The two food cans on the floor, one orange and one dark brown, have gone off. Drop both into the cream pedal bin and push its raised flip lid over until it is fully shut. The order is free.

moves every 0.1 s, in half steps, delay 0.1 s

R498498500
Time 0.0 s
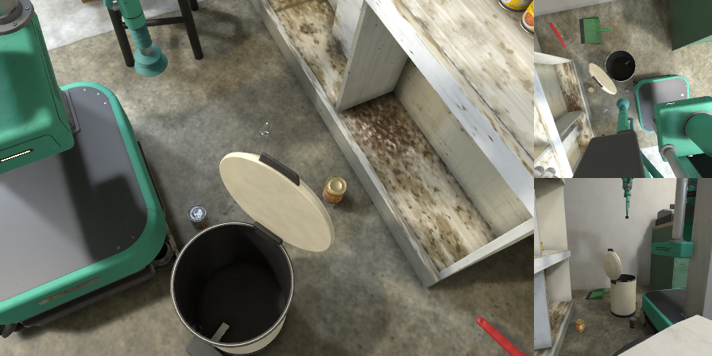C564 R469586323500600500409500459039e377491342

R498502500
R500508500e500510500
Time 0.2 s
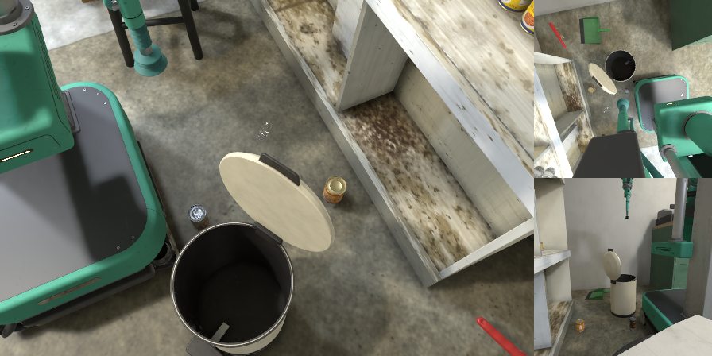C564 R469586323500600500409500459039e377491342

R500518500e500522500
R498528500e500532500
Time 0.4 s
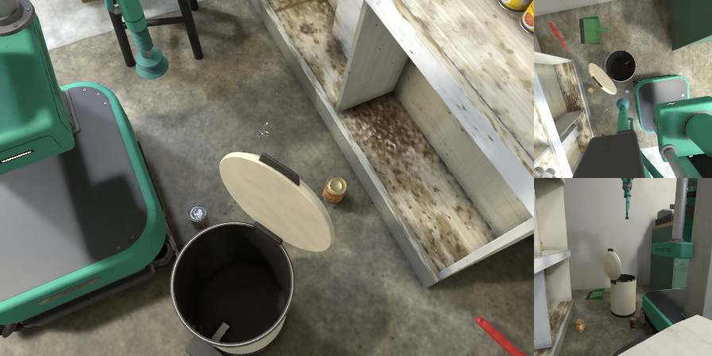C564 R469588323500600500409500459039e377493342

R498536498e500538500
R498544498e500542500
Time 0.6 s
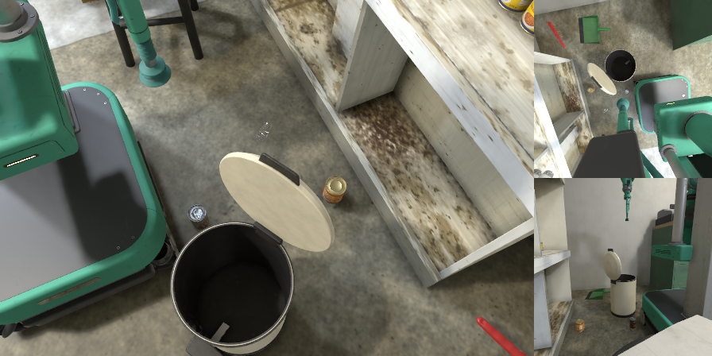C564 R469592323500600500409500459039e377497342

R498552500e502544500
R500548500e500542500
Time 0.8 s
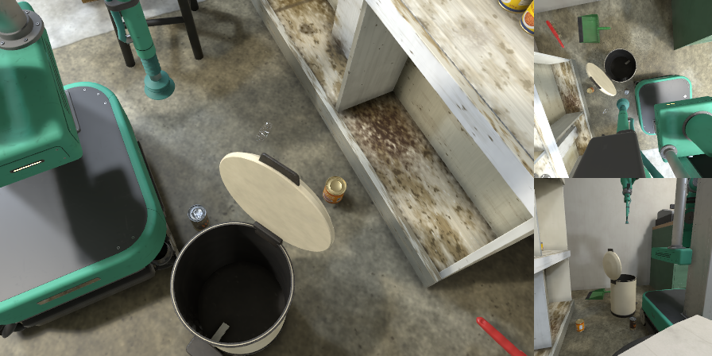C564 R469598323500600500409500459039e377502342

R500540500e500540500
R498536500e498540500
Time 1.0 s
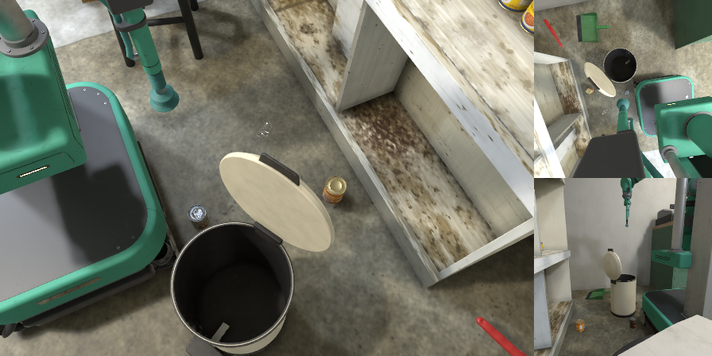C564 R469603323500600500409500459039e377506342

R498540500e498542500
R498542500e500542500
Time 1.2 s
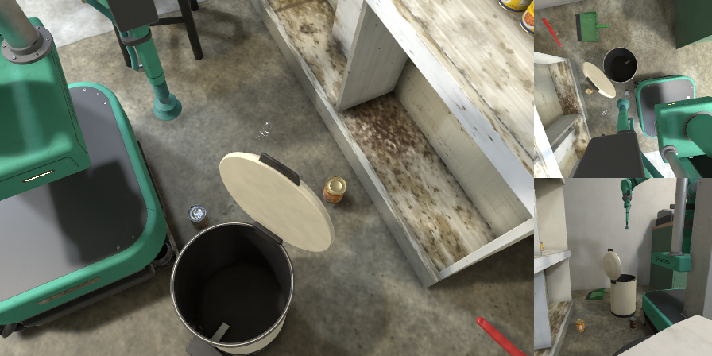C564 R469608323500600500409500459039e377511342

R500538500e500540500
R500534500e500540500
